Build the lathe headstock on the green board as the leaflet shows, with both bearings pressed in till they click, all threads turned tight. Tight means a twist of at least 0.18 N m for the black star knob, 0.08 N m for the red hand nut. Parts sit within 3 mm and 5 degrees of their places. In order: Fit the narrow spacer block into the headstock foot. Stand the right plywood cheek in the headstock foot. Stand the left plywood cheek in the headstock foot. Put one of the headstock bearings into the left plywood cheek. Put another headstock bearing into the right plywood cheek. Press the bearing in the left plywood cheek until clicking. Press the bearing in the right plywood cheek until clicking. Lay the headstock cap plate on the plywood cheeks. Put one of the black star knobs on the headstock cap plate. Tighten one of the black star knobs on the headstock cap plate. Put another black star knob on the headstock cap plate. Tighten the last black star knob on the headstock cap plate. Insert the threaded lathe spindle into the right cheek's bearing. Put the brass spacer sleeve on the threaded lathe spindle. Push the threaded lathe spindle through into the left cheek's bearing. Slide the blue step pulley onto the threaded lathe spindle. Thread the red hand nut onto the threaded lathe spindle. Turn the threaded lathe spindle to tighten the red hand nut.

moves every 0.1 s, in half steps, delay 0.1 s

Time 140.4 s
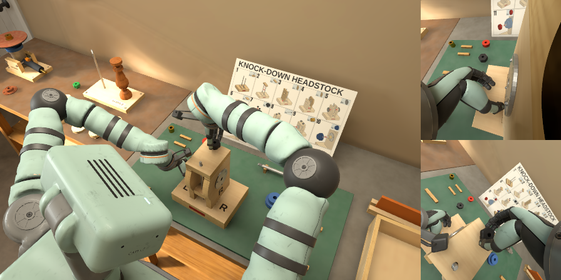C547 R501670400492598480537522590027t513520604i520558605m505560605e543615330 L482713400548582468508460409039t512487605i520435605m505434605e397635403

R504498496500544500500
R503498495499570502500t501515496
R504498493499596502500i499492498m500491497
R504498493498608499500 Lt504503500
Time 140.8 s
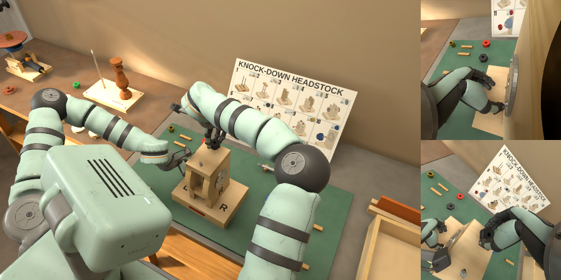C547 R501670401484597484567523571027t513520604i520558605m505560606e538613331 L482713401548582469509460409040t512487605i520435605m505435606e398635403

R502498492498612499500t500515496 Lt504502500
R500498491500612500500 Lm500488502
R498498490500612500500
R496498489498612499500
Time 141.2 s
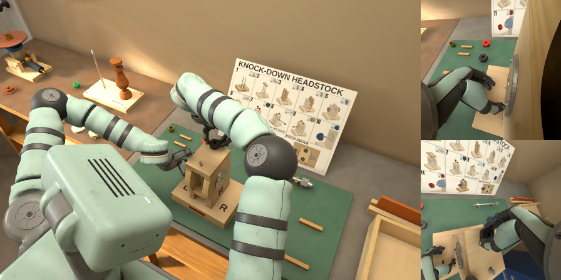C547 R502670401477597498597523508026t513520604i520558605m506560606e525613336 L482713401548582469509460409040t512488604i520435605m505435606e398635403

R496498491498612499500
R494498490499612502500 Lm500487502
R493498492499612502500 Lt504501500
R492498494499612502500
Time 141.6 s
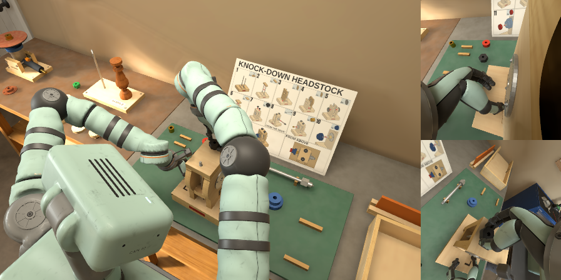C547 R502670400486598517562522425027t514521604i520559605m506561606e515619340 L482713401548582469509460409040t512487604i520435605m505435605e397635403

R489498495500612500500
R491500496500610500500
R490500497499610502500e547528504
R492498498499612502500
